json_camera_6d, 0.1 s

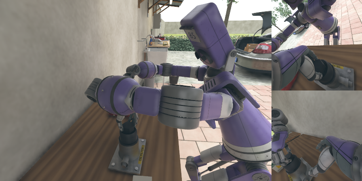R -78 57 767, 19 90 -39, -97 11 -21, 77, tips 15 1 124, 21 92 126, 4 93 125, -13 93 122. L -35 156 619, 2 91 42, -83 25 -50, 41, tips 14 -19 124, 21 -75 125, 3 -75 125, -13 -69 121. Base. Camera 1428, -1 -91 -42
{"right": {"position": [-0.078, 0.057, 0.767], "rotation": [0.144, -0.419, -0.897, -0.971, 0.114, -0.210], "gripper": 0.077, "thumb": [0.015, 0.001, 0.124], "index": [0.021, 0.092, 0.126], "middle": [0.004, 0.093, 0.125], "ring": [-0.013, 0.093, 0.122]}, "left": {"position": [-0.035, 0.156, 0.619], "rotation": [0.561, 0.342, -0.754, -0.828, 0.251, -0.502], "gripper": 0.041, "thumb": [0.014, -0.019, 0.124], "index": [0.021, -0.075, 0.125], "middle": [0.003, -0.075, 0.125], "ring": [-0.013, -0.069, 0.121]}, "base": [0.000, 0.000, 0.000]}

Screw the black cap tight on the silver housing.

{"right": {"position": [-0.078, 0.057, 0.767], "rotation": [0.145, -0.419, -0.896, -0.971, 0.114, -0.210], "gripper": 0.077, "thumb": [0.015, 0.001, 0.124], "index": [0.021, 0.093, 0.125], "middle": [0.004, 0.093, 0.125], "ring": [-0.013, 0.093, 0.122]}, "left": {"position": [-0.034, 0.157, 0.618], "rotation": [0.166, 0.412, -0.896, -0.986, 0.081, -0.146], "gripper": 0.026, "thumb": [0.016, -0.047, 0.117], "index": [0.020, -0.056, 0.121], "middle": [0.004, -0.065, 0.122], "ring": [-0.013, -0.070, 0.121]}, "base": [0.000, 0.000, 0.000]}
